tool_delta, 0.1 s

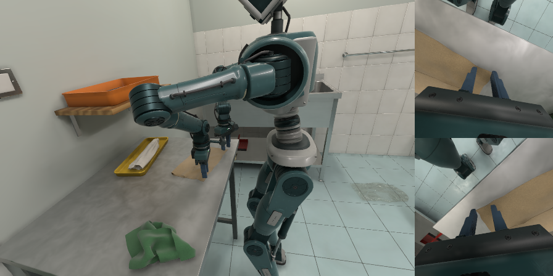R 48 478 899, 0 100 0, -69 0 -72, 32. L -58 479 684, 0 100 0, -13 0 -99, 32. Base. Camera 1330, -4 42 91, 99 10 0

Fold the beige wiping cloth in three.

R501500502500500485500 L501501502500500515500
